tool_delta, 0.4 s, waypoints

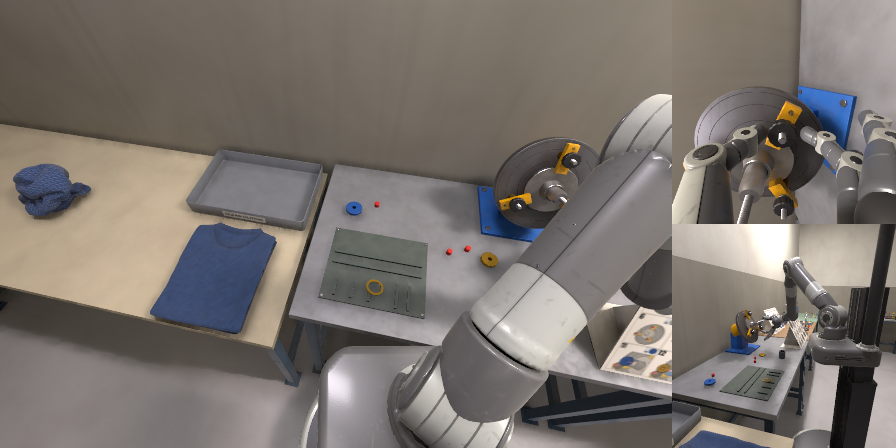R 656 649 496, 19 43 88, -15 90 -40, 44, tips 0 -35 176, 30 103 172, 0 33 178, -30 103 172. Base. Head 0 54. Camera 1693, 0 81 59, 100 0 0

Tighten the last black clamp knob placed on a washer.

R501500500500500411501t500500500i500519486m500500500r500520487 B500500500
